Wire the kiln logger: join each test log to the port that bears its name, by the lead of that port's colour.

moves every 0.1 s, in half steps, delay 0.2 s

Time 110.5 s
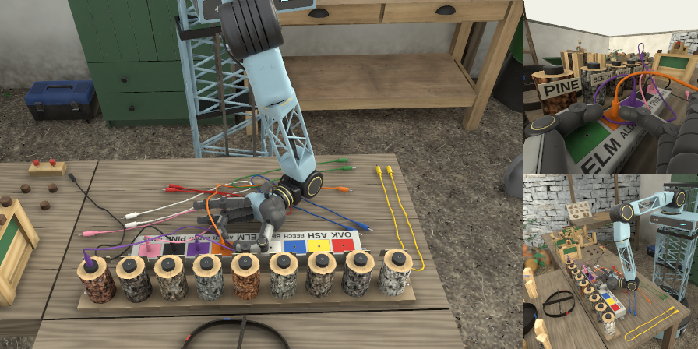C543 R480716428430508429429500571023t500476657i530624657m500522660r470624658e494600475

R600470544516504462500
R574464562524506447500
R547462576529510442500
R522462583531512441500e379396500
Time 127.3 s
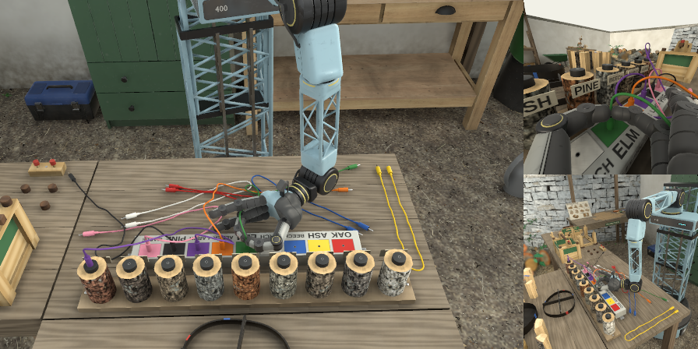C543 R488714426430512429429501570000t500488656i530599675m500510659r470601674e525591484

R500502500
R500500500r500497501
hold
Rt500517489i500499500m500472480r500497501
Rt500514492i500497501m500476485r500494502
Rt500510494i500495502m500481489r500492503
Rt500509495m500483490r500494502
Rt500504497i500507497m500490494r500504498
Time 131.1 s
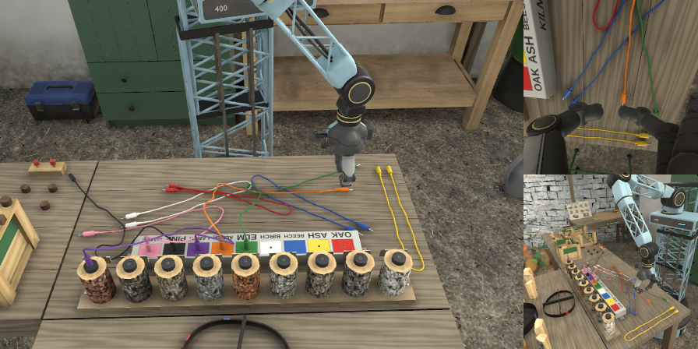C543 R554710482504600498497502600022t500476658i530625657m500522660r470625657e477552481

R504542515
R497522503
R498508499501500498500
hold
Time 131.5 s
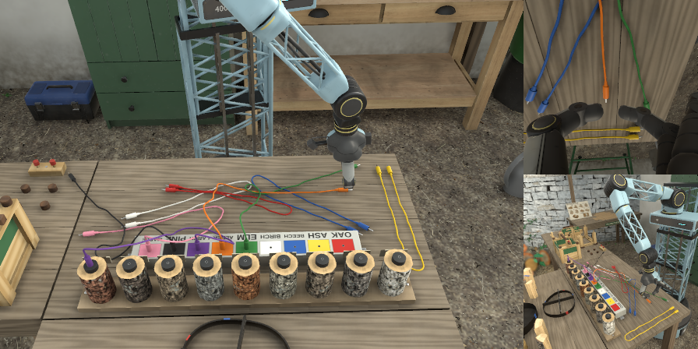C543 R559719489513599506502494600022t500476658i530625657m500522660r470625657e473563478

hold
R498508499
R495520497
R494534495500498500500
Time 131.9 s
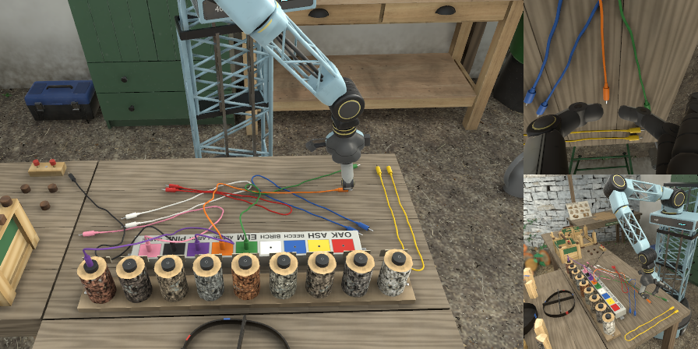C543 R558720489514599507502493600022t500476658i530625657m500522660r470625657e472564477

R494542493
R497542497
R498536499
R498524499
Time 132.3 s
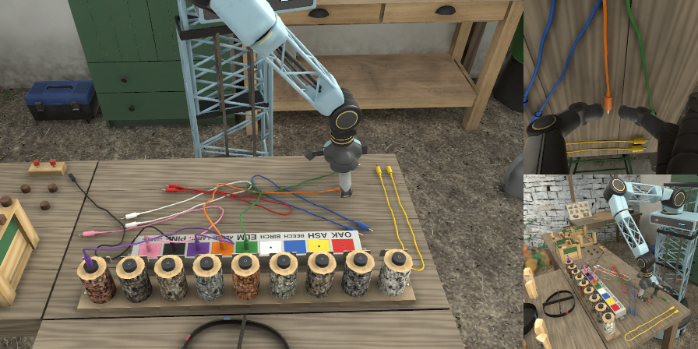C543 R557726488514599507501493600022t500476658i530625657m500522660r470625657e473570476

R498516501e497518497
hold
hold
R501504502
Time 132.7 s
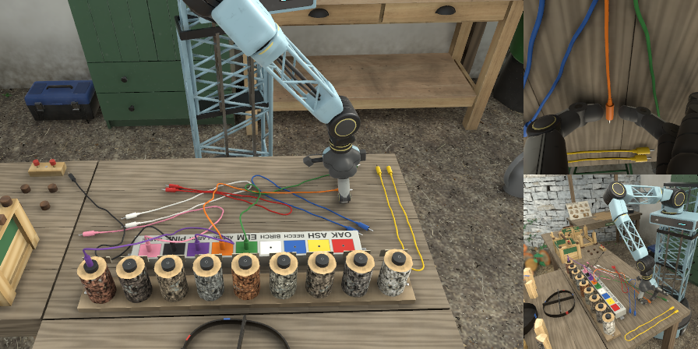C543 R557732488514599507501493600022t500477657i530625657m500522660r470625657e474574475

R501504502t500499501
R501504502502498499500
R501504502502486499500
R501502502502476499500t500499502
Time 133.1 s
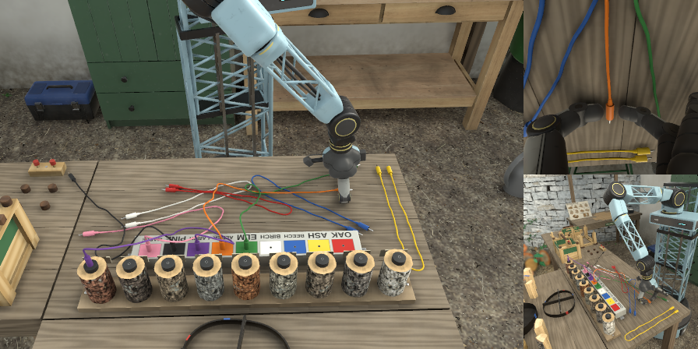C543 R557732488514599506501494600022t500477657i530625657m500522660r470625657e474575475

R500502500502482499500
R500502500t500498502
hold
Rt500500502m500498500
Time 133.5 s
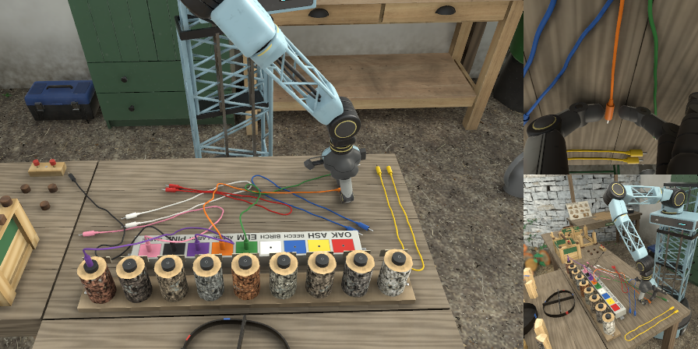C543 R557732488513599508489493599021t500478657i530625657m500522660r470625657e473575475

Rt500503501m500495500
R500504500t500504501m500495500
Rm500495500
Rt500503501m500495500
Rt500503501m500495500
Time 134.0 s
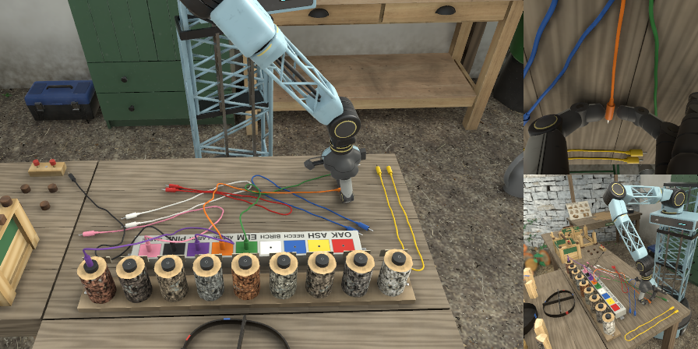C543 R557732488513599508489493599017t500479657i530625657m500519660r470625657e473575475

Rm500495500
Rt500498500m500499499
Rt500505497i500498502m500488493r500498502
Rt500513492i500494505m500477484r500494505
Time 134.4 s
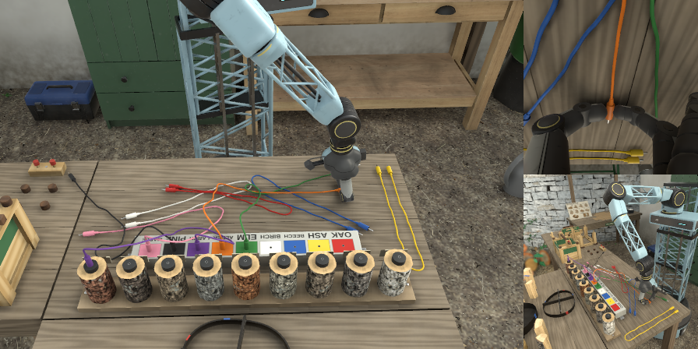C543 R557732488513599508489493599008t500482658i530625657m500513661r470625657e473575475

Rt500519488i500492506m500470477r500493506
Ri500492506m500473480r500492506
R501502502t500520489i500492506m500471480r500492506
Ri500492505r500492506
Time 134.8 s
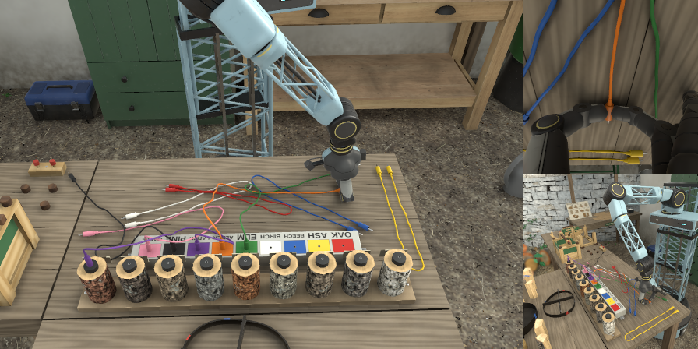C543 R557732488513599509489493599004t500483656i530618663m500510658r470619662e473575475

Ri500492505m500471479r500492505
Rt500519488i500492505r500492505
Ri500492505r500492505
R501500502i500492505r500492505
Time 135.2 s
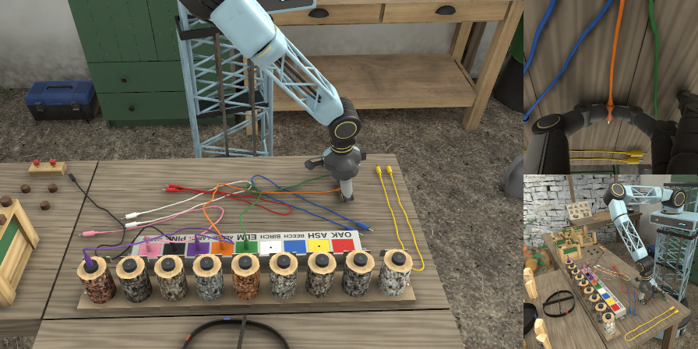C543 R557732488513599509489492599004t500484657i530612666m500511659r470609669e473575475

R502486506i500492505r500493504
R502466514
R500438537498498501500t500518489i500492505m500472480r500497501
R499418563498494501500t500515491i500491504m500476484r500496502
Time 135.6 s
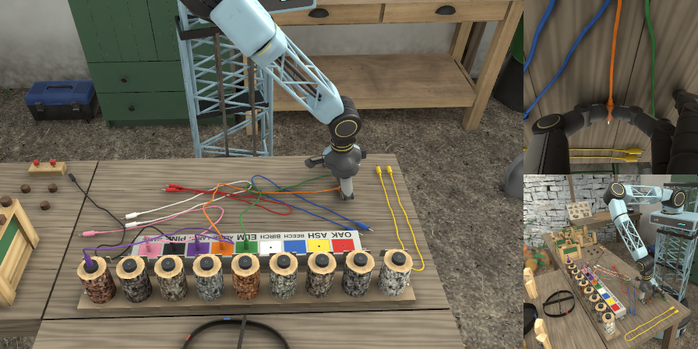C543 R557730489513599509489492599004t500484657i530606670m500511659r470600674e473575475

R496412587500488500500t500511494i500491504m500481489r500494503
R491412598500482500500i500491504r500495502e500422523
R486406596500480500500t500513492m500478486r500498500
R481400585502480501500t500516490i500498501m500476483
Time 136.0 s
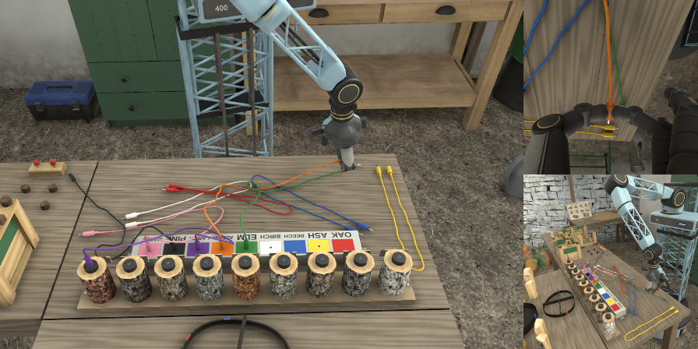C543 R557713503513599509483493598004t500484657i530596675m500511660r470595677e474559479

R477396565502484501500t500518489m500473481
R477402544502488501500t500519487i500502500m500470478e464418542
R483426526e463442532
R489454514t500520487i500501500m500469478
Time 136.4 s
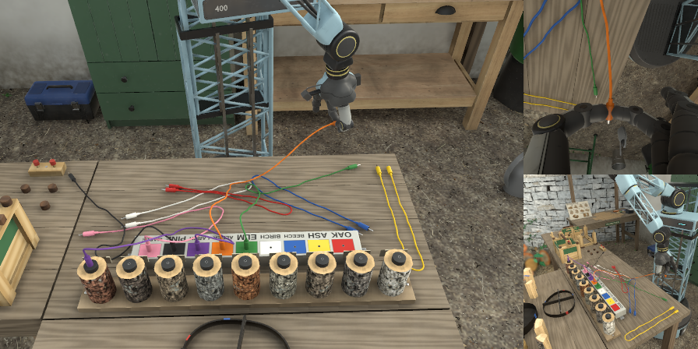C543 R553691520511599510471494595004t500484657i530593677m500511660r470594676e472540486

R495478506
hold
hold
hold
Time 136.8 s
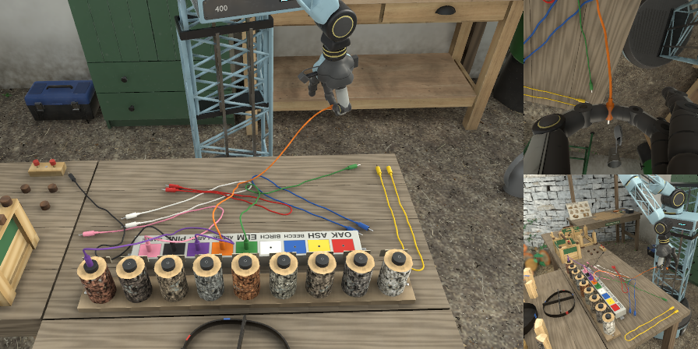C543 R551683522511599511469493595003t500484657i530594677m500511660r470594676e467530492

hold
hold
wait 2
R494484495
R485468486
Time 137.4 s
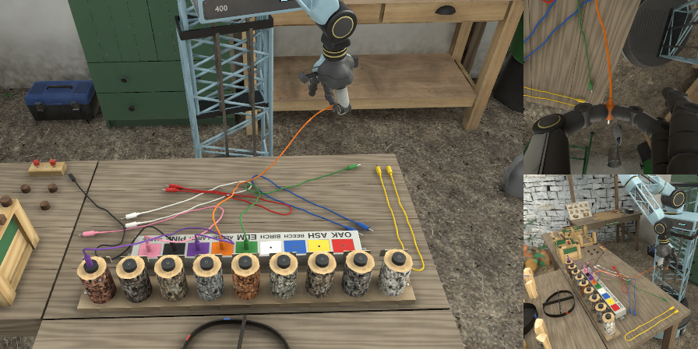C543 R551683522511599511469493595003t500484657i530594677m500511660r470594676e466531491

R459460460496498501500
R433464434493496504500t500519487i500499500m500470478
R413478417486494510500t500516490i500497501m500475483r500497502e435466536
R405490409478490517500t500514492m500478487
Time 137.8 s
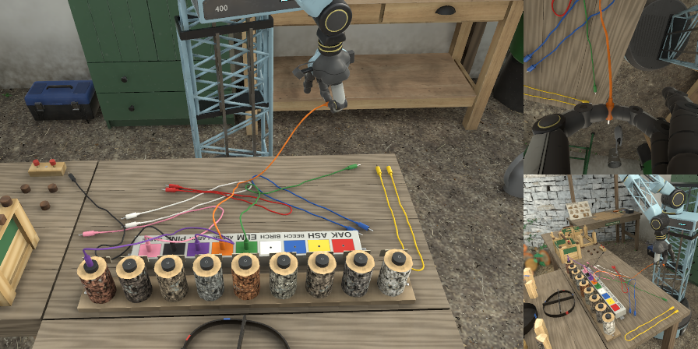C543 R545676516510599509468494595003t500484657i530594677m500511660r470594676e460526495

R405500409471486523500t500516490i500499500m500475484r500499501
R405504409466484527500t500518488i500501499m500473481r500501499e524460526
R405504411463484530500t500520487i500502499m500470478e534472515
R405504409462484534500t500521486m500469477r500502499e534486503
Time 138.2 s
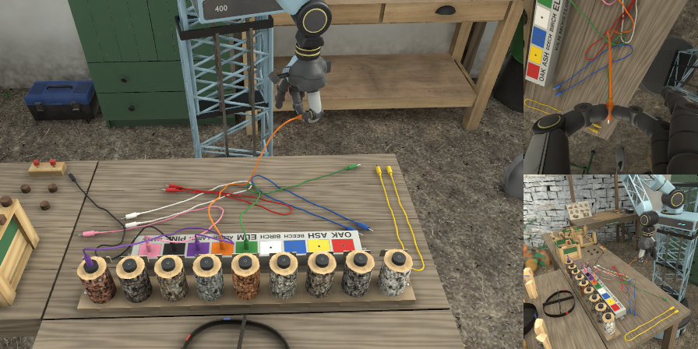C543 R524675497497600493460505592004t500484658i530592677m500511660r470592678e451518503

R407506410463484536500e535502492
R407508410463484536500i500501500e530516483
R407506408463484538500e528528473
R407508408463486538500e525540464
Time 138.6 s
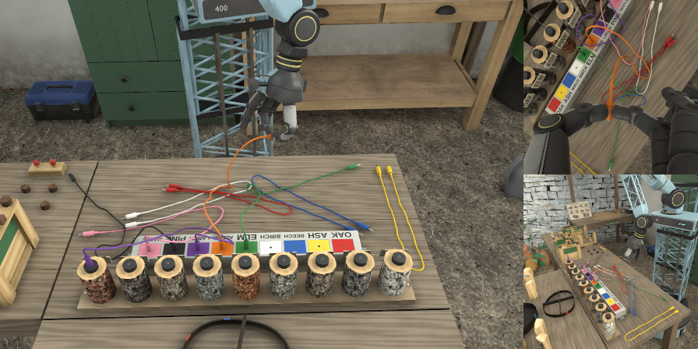C543 R503676477477591466447517583003t500484658i530594677m500511660r470594676e456514504

R407508410466488539500e523550458
R407510410466488541500
R407510408466488541500
R407510408469490542500
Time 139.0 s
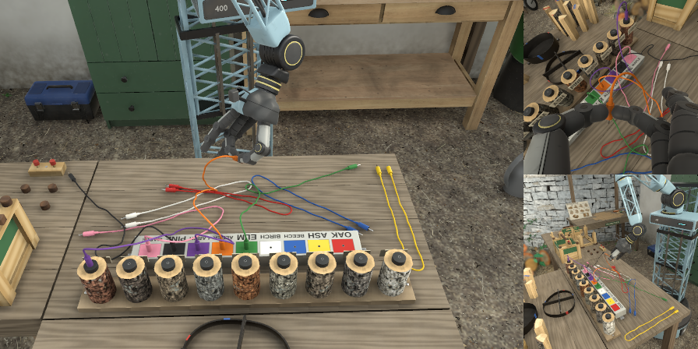C543 R485677459462575446435520573003t500484658i530595677m500511660r470594677e460521498

R407510408469492542500
R407510408469492542500
R407512408471494542500
R404514407472496539500
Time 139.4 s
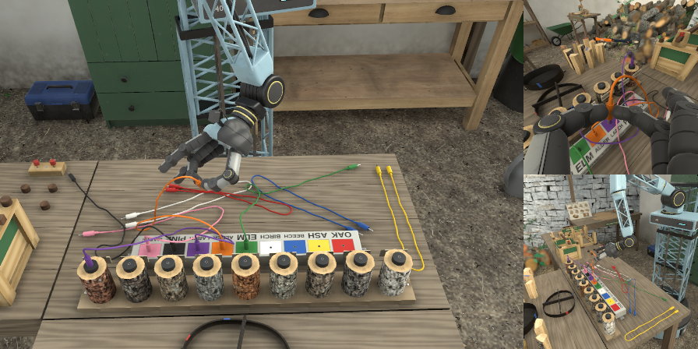C543 R461678436447543427424513563003t500484658i530594677m500511660r470594677e463536489

R406520407477496534500
R406524407483496526500
R417536414488498516500
R431546426494500508500m500467475
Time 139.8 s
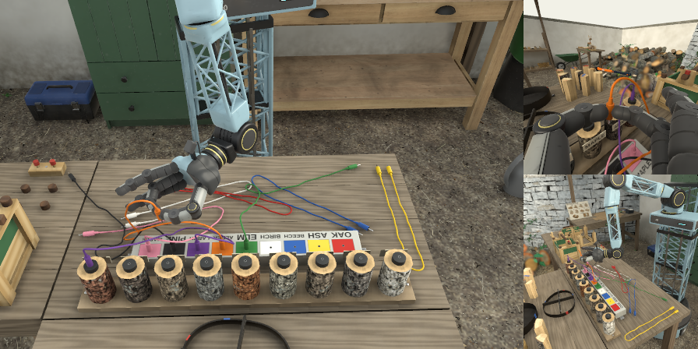C543 R440681416441515420420502560003t500484658i530594677m500511660r470594677e465554481

R456544448
R481534470
R497520488500498500500
R501508498t500520487i500499500m500469477
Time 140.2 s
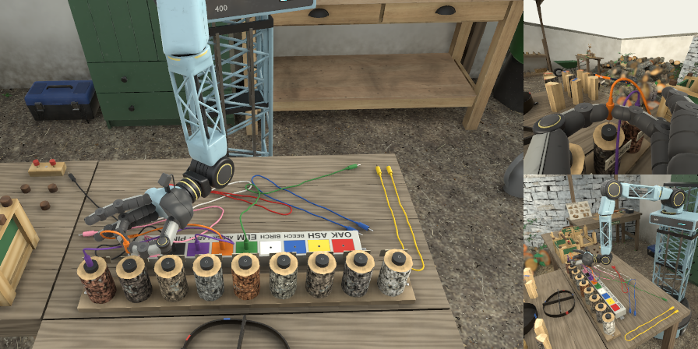C543 R427688403440508420420500560003t500484658i530594677m500511660r470594677e460569477

Rt500517490i500496501m500473482r500496501
Rt500513492i500494502m500478486r500493503
Rt500510494m500483490r500495502
R500504500i500500501r500500501
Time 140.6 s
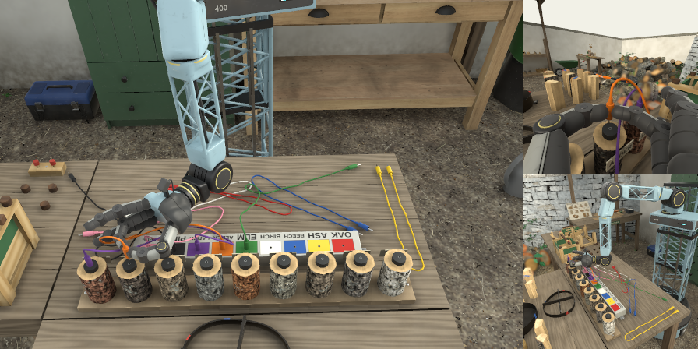C543 R427691401441508420420500559003t500484658i530593677m500511660r470593677e460572477

R498510501i500503499r500503499
R496512501i500504498r500504498
R498510501
R498510499
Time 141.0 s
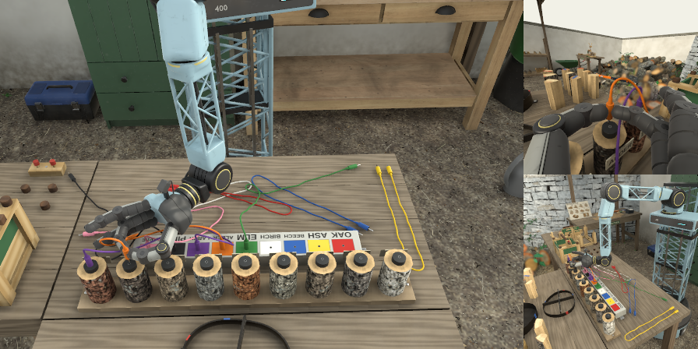C543 R427692401441508420420500559004t500484658i530591678m500511661r470591678e460573477

R497510497
R497510497
R501510502497500503500
R504510505493500504500t500512493i500501500m500480488r500501500
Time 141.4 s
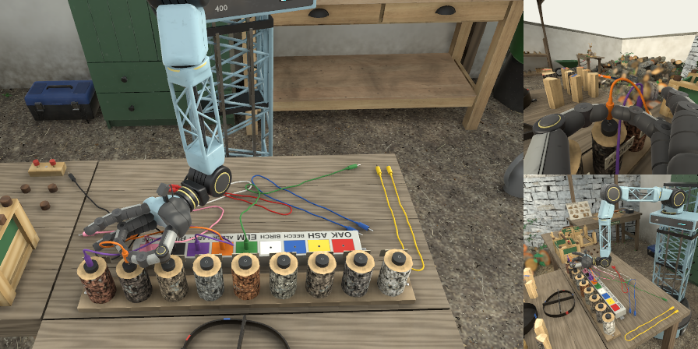C543 R426694401441508420420500559004t500484658i530593676m500511661r470593677e460575476

R503512503491500505500t500514492m500477485
R504512501493500504500t500516490m500474482
R504514501t500518488m500471479
R502514501t500520487m500469476
